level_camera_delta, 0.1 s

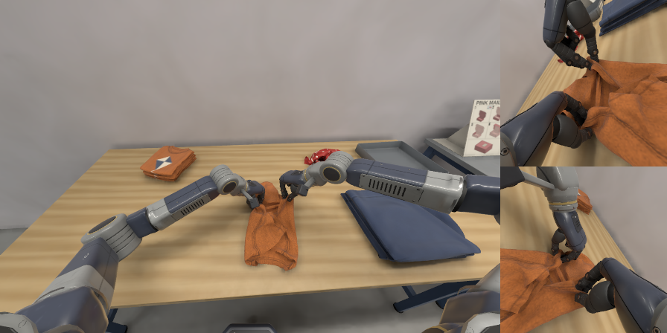R 137 488 402, 0 100 0, -67 0 74, 0, tips 16 35 125, 24 50 126, 6 50 126, -10 43 56, -22 42 51. L 20 548 410, 1 100 0, -74 1 -67, 8, tips 15 -34 125, 24 -56 126, 6 -57 125, -10 -41 66, -21 -39 60. Base. Head 0 40. Camera 1386, 0 65 76, 100 0 0

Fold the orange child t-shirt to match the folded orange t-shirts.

R500500500500500500501t505544476i492478488m497480487r500500500l500500500 L499504499499500501492t500494500i500505499m500505500r500500499l500500500 B500500500
